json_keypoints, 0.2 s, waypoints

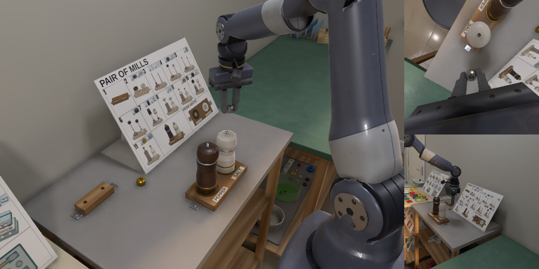R 468 -220 178, -1 0 -100, 57 82 -1, 24. Base. Camera 95 489 648, 45 -68 -58, -83 -55 1
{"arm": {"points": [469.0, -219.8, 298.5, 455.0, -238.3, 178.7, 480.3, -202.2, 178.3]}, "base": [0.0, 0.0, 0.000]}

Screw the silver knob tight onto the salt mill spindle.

{"arm": {"points": [461.2, -195.7, 299.0, 458.1, -205.4, 179.0, 462.3, -185.8, 179.0]}, "base": [-0.2, 0.0, 0.000]}
